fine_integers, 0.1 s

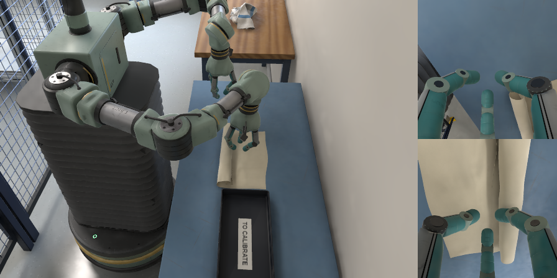R 542 -150 852, -11 0 -99, -85 52 9, 25, tips 0 -20 147, 18 10 147, -17 10 147. L 454 72 893, 0 0 -100, 98 21 0, 25, tips 0 20 147, 17 -10 146, -18 -10 146. Base. Camera 557 -966 1661, -10 71 -69, 99 12 -2
54200,-14977,85234,14973,-26507,-793,2479,0,-2047,14659,1825,986,14730,-1731,995,14654,45368,7162,89294,19754,24408,27,2464,0,2028,14657,1739,-1013,14627,-1792,-1006,14645,0,0,0

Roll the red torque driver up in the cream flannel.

50537,-14834,86419,14988,-26522,-786,2475,0,-2093,14654,1708,987,14619,-1732,1015,14688,45312,7165,89332,19747,24402,30,2463,0,2073,14621,1773,-1031,14616,-1814,-1034,14657,11,-14,-1
